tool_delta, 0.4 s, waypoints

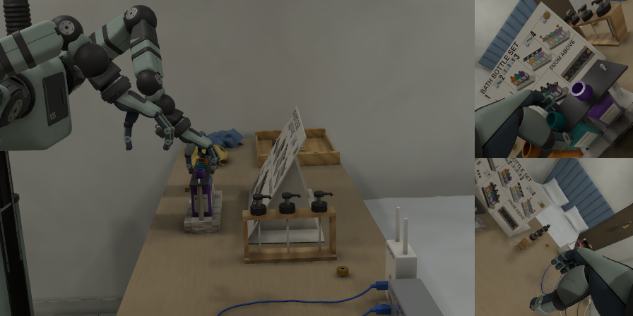R -197 296 1256, -1 100 1, 100 1 2, 65, tips 13 1 104, 18 78 105, 3 78 105, -10 78 102. L -118 467 1653, 0 100 -1, -100 0 1, 45, tips 13 -10 105, 20 -67 106, 5 -67 105, -8 -36 47. Base. Camera 603, -1 26 97, 100 5 0

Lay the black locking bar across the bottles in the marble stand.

R500500500500500500501t500500500i500500500m500500500r500500500 L500500500500500499504t500502500i500497500m500498500r500500500 B500500500
